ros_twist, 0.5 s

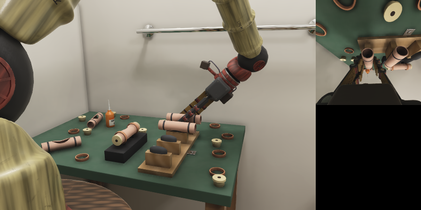R 610 -297 66, 27 65 -71, -92 39 0, 28. Camera -233 -183 336, 97 -3 -26, -4 -100 -2

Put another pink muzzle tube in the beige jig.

twist: {linear: {x: 0.002, y: -0.009, z: 0.024}, angular: {x: 0.00, y: 0.01, z: 0.00}}
gripper: {position: 0.046}
